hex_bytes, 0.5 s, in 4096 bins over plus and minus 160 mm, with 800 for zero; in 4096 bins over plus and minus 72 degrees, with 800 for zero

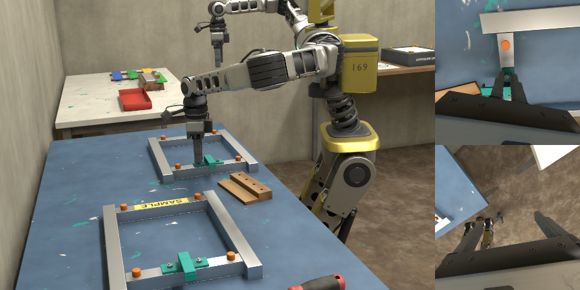R -7 305 2050, 0 100 0, 9 0 100, 110. L -78 477 1376, 0 100 0, 5 0 100, 15. Base. Camera 533, -1 31 95, 100 5 0

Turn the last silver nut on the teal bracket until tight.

80080080080080080000080280975F80380615ADCB800800800
